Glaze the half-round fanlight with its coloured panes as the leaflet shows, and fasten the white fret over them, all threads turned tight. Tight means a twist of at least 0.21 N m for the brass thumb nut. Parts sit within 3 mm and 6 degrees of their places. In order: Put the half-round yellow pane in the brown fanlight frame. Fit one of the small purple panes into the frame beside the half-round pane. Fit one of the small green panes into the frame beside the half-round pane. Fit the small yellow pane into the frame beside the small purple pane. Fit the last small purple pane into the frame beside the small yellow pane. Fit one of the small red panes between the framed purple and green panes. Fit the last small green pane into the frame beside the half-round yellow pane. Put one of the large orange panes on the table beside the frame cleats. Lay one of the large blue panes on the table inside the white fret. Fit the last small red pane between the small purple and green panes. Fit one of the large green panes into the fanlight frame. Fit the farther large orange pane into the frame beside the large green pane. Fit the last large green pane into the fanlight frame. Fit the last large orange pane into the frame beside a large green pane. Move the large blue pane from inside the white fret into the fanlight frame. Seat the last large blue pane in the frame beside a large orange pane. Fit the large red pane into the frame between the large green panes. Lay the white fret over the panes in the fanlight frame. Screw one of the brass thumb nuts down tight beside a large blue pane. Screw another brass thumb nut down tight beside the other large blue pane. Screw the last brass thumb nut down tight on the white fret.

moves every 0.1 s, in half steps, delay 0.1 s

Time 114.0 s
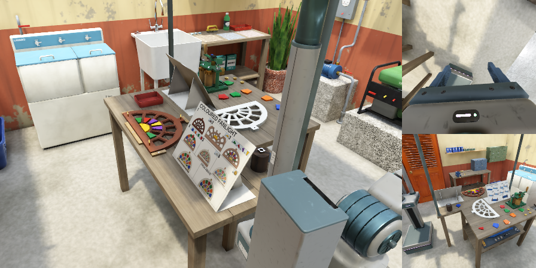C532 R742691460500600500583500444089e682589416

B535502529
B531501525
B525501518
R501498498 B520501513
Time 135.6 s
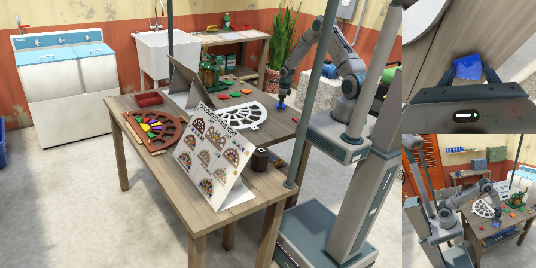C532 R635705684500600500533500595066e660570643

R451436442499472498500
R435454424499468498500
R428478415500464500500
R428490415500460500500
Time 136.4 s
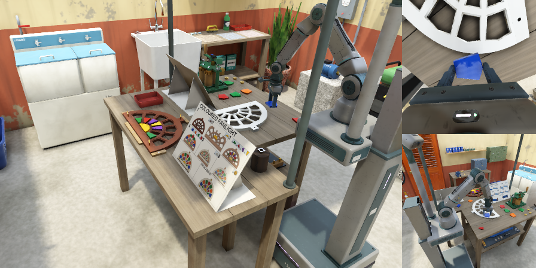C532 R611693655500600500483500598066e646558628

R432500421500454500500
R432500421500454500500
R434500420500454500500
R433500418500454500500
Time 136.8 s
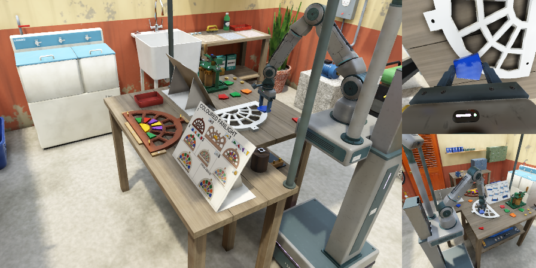C532 R599693641500600500455500590066e639558623

R431498419500454500500
R432498421500456500500
R431500419500456500500
R430500417500458500500
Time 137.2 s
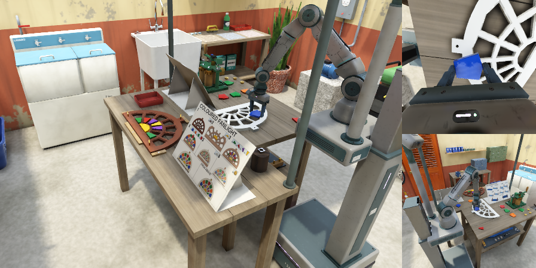C532 R583693622500600500427500568066e628559616

R428504415500458500500
R429510417500462500500
R437524423500466500500
R445536435500472500500
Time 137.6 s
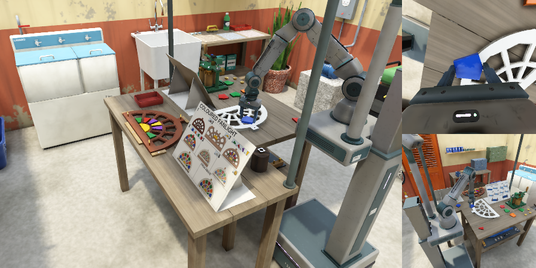C532 R569695606500600500410500544066e618564609

R461548454500478500500
R474554470498484501500
R487550485499490502500
R494540494501494502500
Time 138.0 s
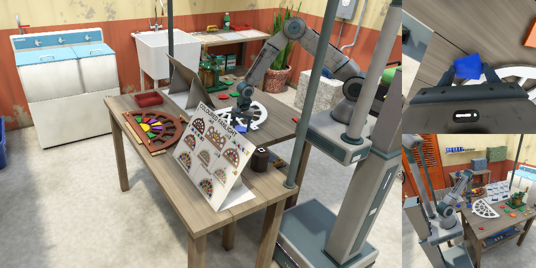C532 R561705597500600499405500531066e609574607

R498522499
hold
R502500499
hold
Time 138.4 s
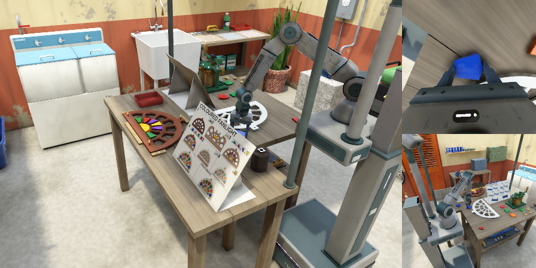C532 R561709596499600500404500529066e608576606

hold
R500502500
R500506500
R500508500
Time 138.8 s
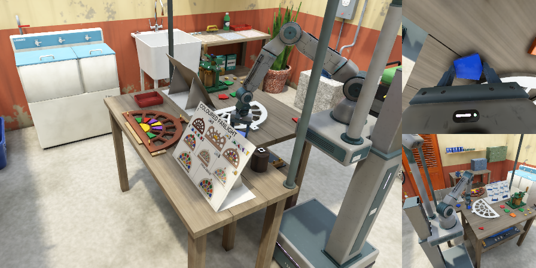C532 R561710596499600500404500529066e607576606

R500508500
R501506502
R501506502
R500498500
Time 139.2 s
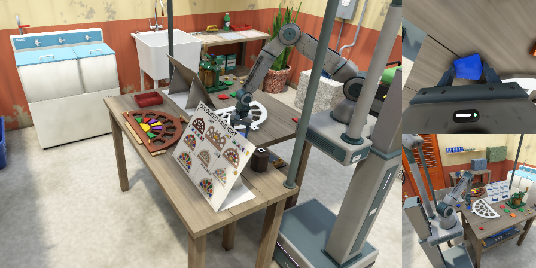C532 R561711596499600500404500529066e607577607

hold
hold
hold
hold
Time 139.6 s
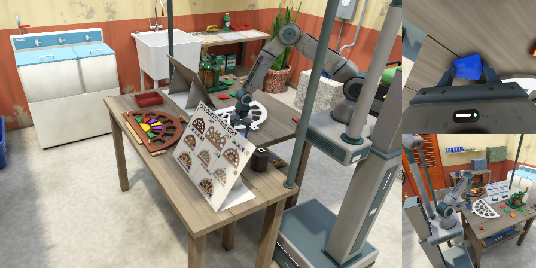C532 R561711596499600500404500529066e607577606

hold
R501500502500500500513
hold
hold
hold
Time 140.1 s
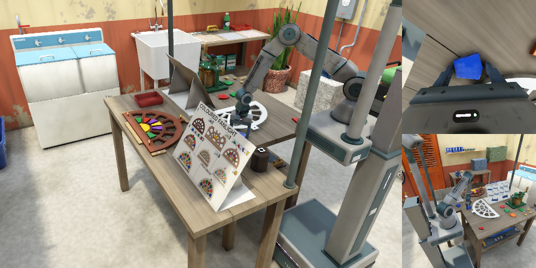C532 R561711596499600500404500529079e607577606

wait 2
R500480500
R499458502500502500500
R494436514500508500500
R487430531499516498497
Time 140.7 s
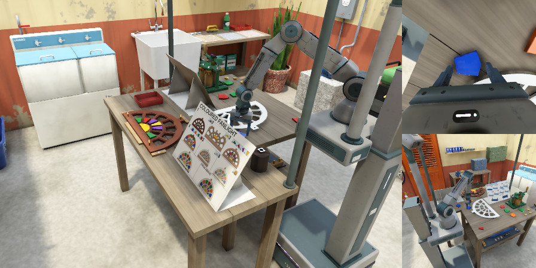C532 R561704597499600500405499531079e610572607

R473434556499524498500
R465448576500530500500
R459466586500534500500
R458480588500534500500
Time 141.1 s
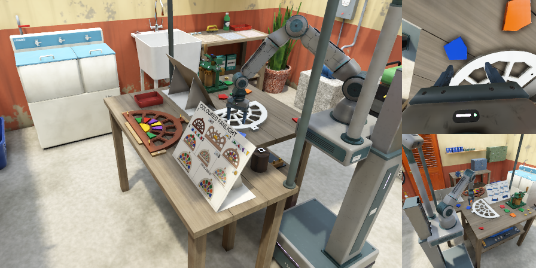C532 R554693611500600500413500549076e615570612

R459488584500532500500
R464492580500526500500
R469494568500520500500
R474496558500514500500
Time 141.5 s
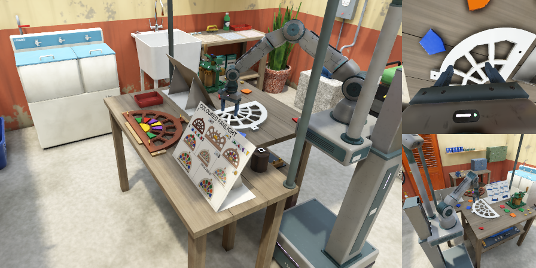C532 R546691627501600500424501565076e614577617

R483498534500508500500
hold
R498498501
hold
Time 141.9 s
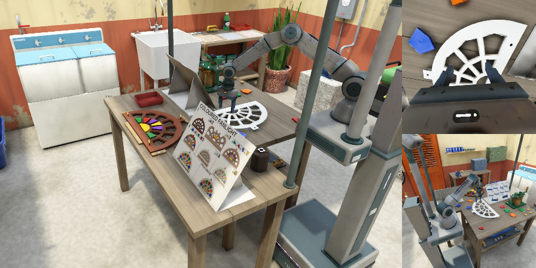C532 R544691632501600500426501568076e613580619

hold
B496500494
B489500483
B480501469
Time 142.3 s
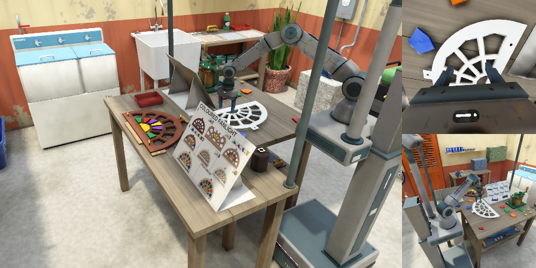C532 R546691632501600500427501569076e615580618

R504498501 B473501457
B466502446
R502500501 B459502438
B453503429
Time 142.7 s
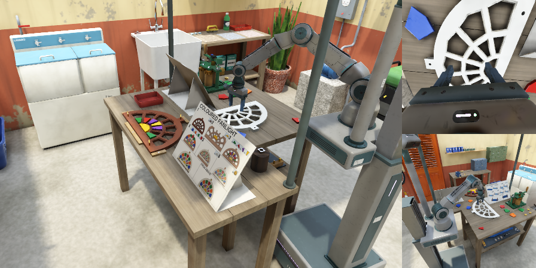C532 R565691641501600500438501578076e631579616

R502498499 B450503424
B448504419
R501500502 B446504417
B445504417
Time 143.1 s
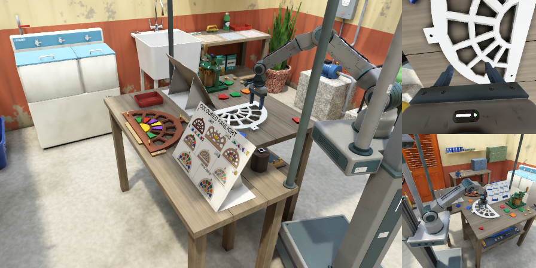C532 R596691647501600500457501590076e656579608

B447504420
B450504423
B454504429
B458503438
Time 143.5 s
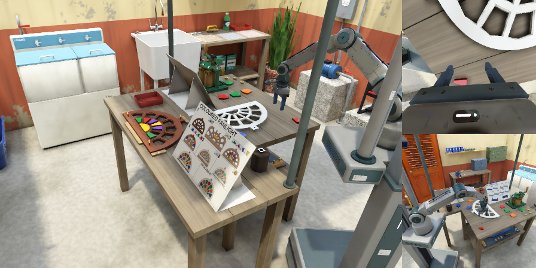C532 R628691646500600499478501598076e677580595

B464502448
R498500499 B471502459
B480501469
R498502501 B488501482
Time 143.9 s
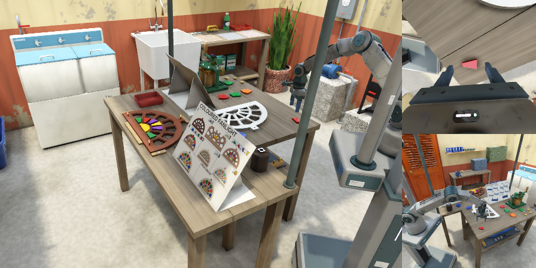C532 R645691641500600500491500600076e688579585

hold
R496500501
hold
hold
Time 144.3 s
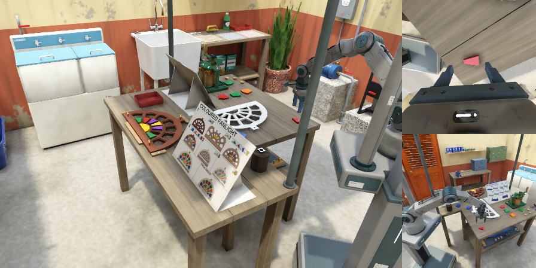C532 R646691641500600499492501600076e688580584

hold
R512512505 B500500500
R524524511500502500500
R524540511500504500500
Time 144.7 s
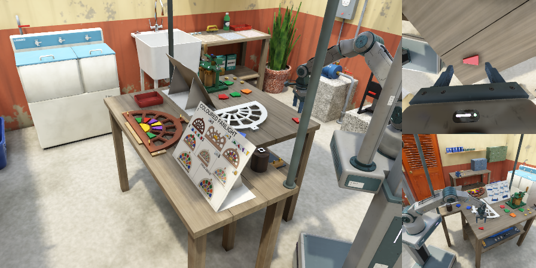C532 R648693642500600499492501600076e689581585

R515546508501504502500
R505552503
R502552501502502499500
R500552500
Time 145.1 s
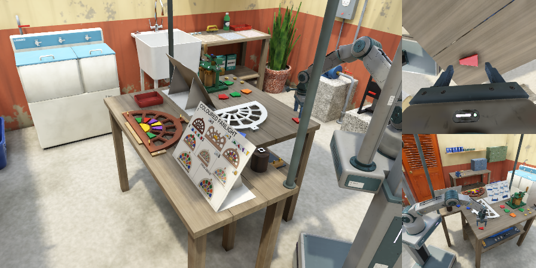C532 R650703643500600500494500600076e689587587

R500546500
R500536500
R501524502
R500514500
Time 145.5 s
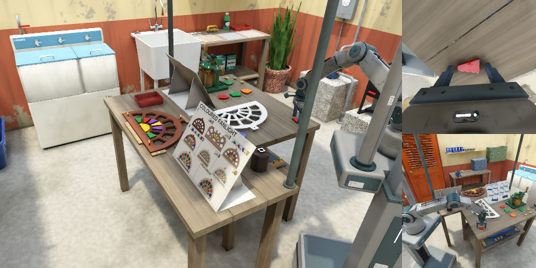C532 R650711643500600500495500600076e687593589

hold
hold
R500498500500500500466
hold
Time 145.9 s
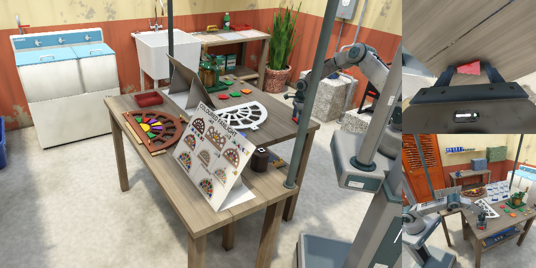C532 R650711643500600500494500600074e687593589

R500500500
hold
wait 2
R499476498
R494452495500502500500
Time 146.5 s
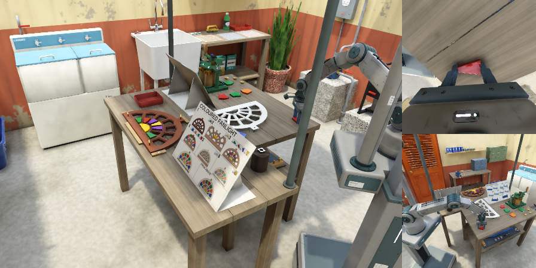C532 R650710643500600500494500600053e687592589

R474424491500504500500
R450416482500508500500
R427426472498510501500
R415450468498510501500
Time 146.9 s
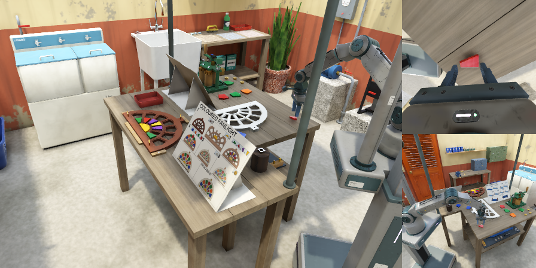C532 R641695640500600500499500600047e684582584

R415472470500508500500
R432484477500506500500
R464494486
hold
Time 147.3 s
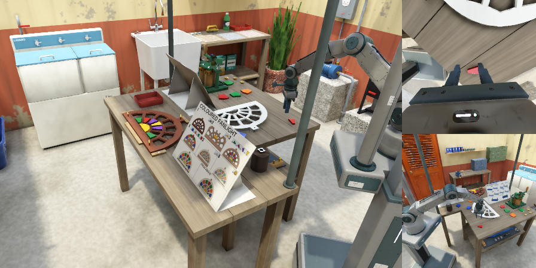C532 R627691635500600500504500600042e676580581

hold
R523506506500500500534
R546512513500498500500
R569528519500496500500
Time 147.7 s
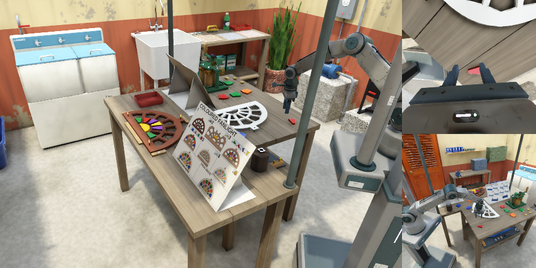C532 R632692636500600500503500600076e678581582

R571544520
R553554515500498500500
R528552508
R509534501
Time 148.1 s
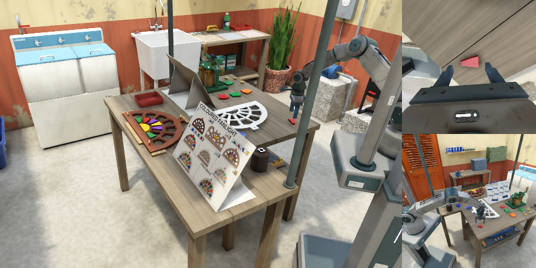C532 R642702639500600500502500600076e683586586

R502512501
hold
hold
R502512501500498500500
R502526501
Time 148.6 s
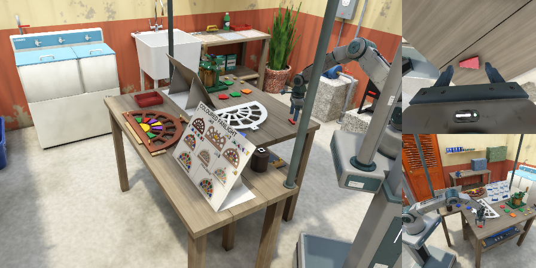C532 R643703639500600500501500600076e683587586

R504534501
R502530501
R502524499
R500518500
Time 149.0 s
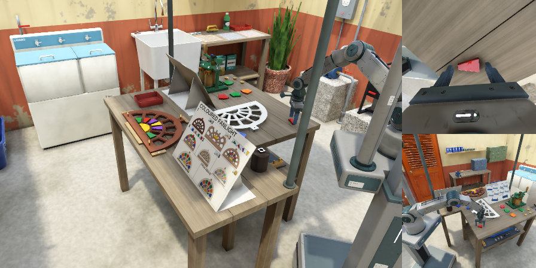C532 R643710639500600500501500600076e683591588

R500510500
hold
hold
R500498500500500500466
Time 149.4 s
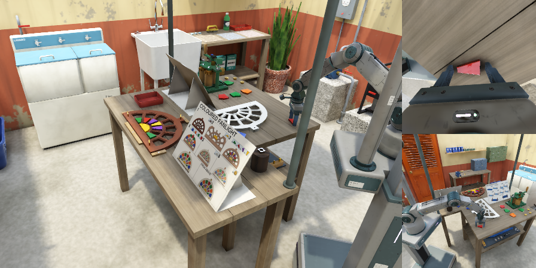C532 R643712639500600500501500600076e682592588

R500500500
hold
hold
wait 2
R499478498
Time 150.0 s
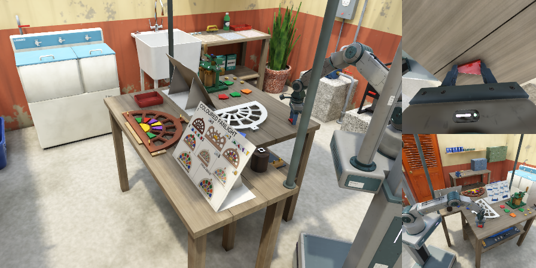C532 R643711639500600500501500600053e682592588

R495454497
R479428492500502500500
R459420483500504500500
R436426476500506500500
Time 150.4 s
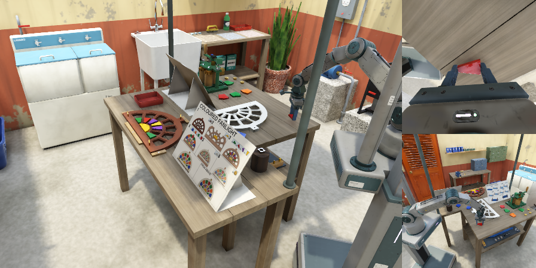C532 R639699638500600500502500600053e682584585

R424444469500506500500
R422466470500506500500
R432480475
R459492483
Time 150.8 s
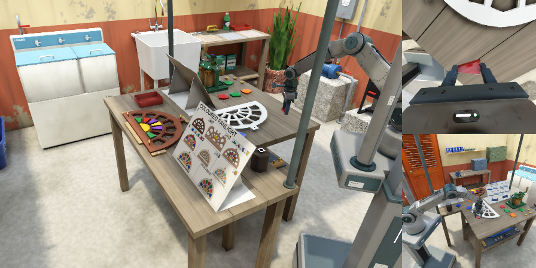C532 R626691633500600500506500600053e675580581

hold
R500500500
hold
hold
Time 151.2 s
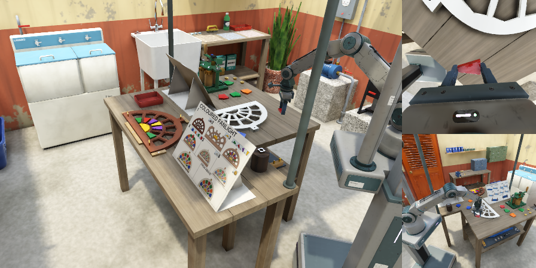C532 R622691631500600500506500600053e672580580

B497500498
B493500494
B487500489
B482500485
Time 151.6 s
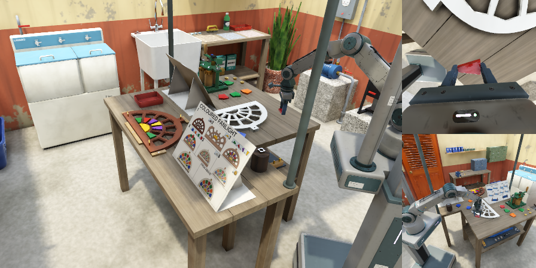C532 R624691630500600500507500600053e673580578

B476500480
B471501476
R502498499 B466501471
B462501468
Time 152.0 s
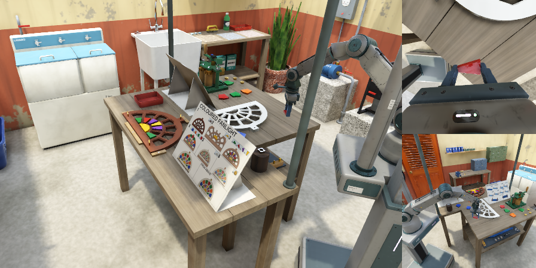C532 R631691624500600500514500599053e676580568

B457501465
B452502461
B447502456
B444502453
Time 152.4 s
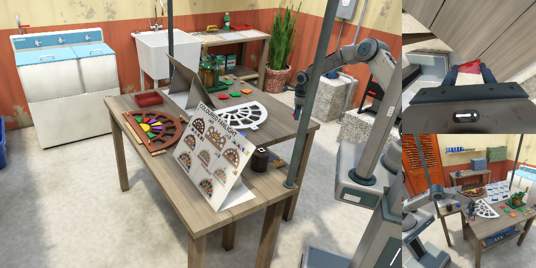C532 R641691612500600500525500597053e680580552

R502500499 B440503451
B436503447
B433504444
B431504443
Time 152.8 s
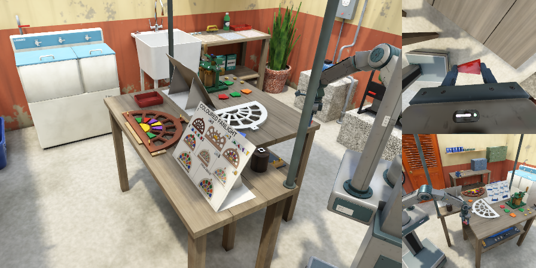C532 R652691597500600500537500593053e683580536

B428504440
B425504440
B423505437
B422505435
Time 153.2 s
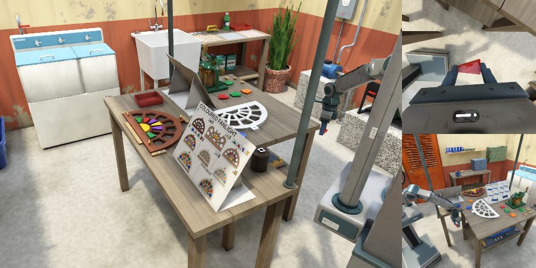C532 R664691572500600500554500584053e682580503

R502500499500502500500 B422505435
R500500500 B421505436
B420505435
B420505434
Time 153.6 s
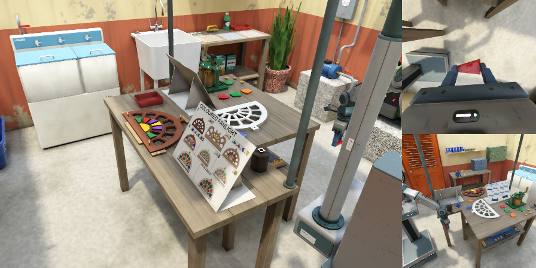C532 R671691546500600500569500572053e675580475

B420505435
B421505435
B422505436
R500498500 B424505437
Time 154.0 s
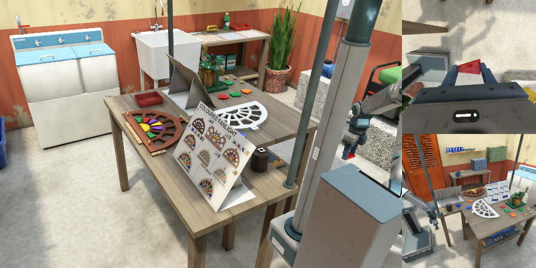C532 R672691523500600500580500560053e667580455

B426505439
B428505441
B430504444
B433504447
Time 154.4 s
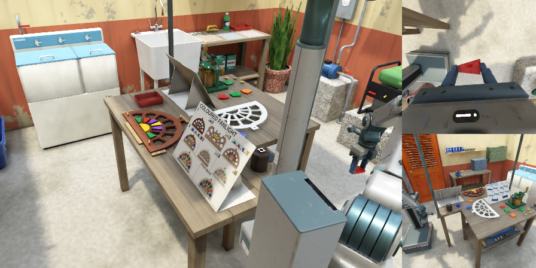C532 R670691495500600500590500543053e649580427

R498500501 B437504449
B440504450
B444503455
B448503460
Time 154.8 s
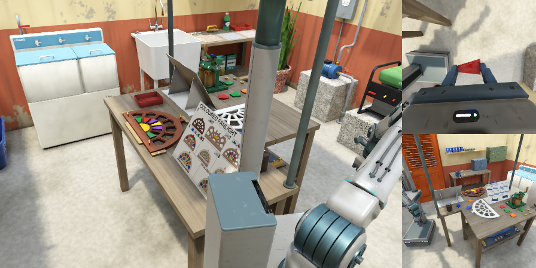C532 R666691477500600500595500530053e637580414

R499500502 B452502464
B456502467
B461502472
B466501475
